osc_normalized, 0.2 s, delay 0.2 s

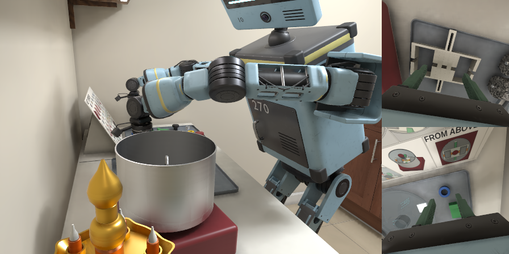R 455 -694 856, 1 1 -100, -10 -100 -1, 49. L 546 -94 867, 0 0 -100, -10 -99 0, 85. Base. Camera 731 752 1261, -38 -88 -28, -92 39 2

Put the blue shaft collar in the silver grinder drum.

[0.002, 0.010, -0.112, -0.007, 0.002, 0.007, 0.11, -0.013, 0.009, -0.120, 0.000, 0.000, 0.000, -0.55, 0.000, 0.000, 0.000]
